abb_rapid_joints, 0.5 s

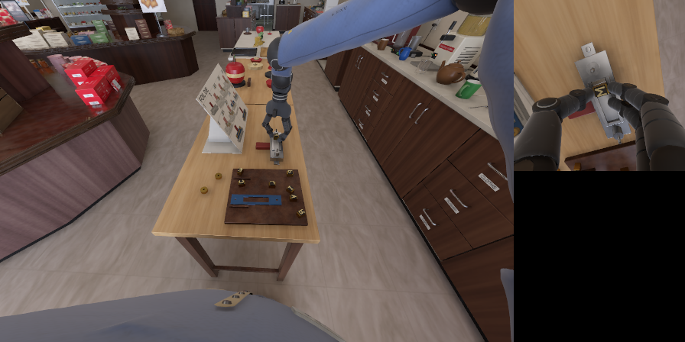R joints 117 1 -125 84 -57 30 -86, 820 129 873, 1 1 -100, -17 -99 -2, 22, tips 0 -20 176, 15 23 177, -15 26 178. Torso joints 555. Camera 133 20 1369, 65 19 -74, 28 -96 0
MoveAbsJ [117.4,0.8,-125.3,84.5,-56.7,29.6,-85.8], vmax, fine, tool0;
g_MoveTo 22.3;
Set_thumb [0.0,-20.2,176.2];
Set_index [15.2,22.9,177.0];
Set_middle [-15.2,26.3,177.8];
Set_torso [554.6];

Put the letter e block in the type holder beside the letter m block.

MoveAbsJ [118.2,1.0,-124.9,84.6,-57.2,30.2,-85.9], vmax, fine, tool0;
g_MoveTo 32.2;
Set_thumb [0.0,-27.8,176.2];
Set_index [15.2,25.9,177.0];
Set_middle [-15.2,28.3,177.8];
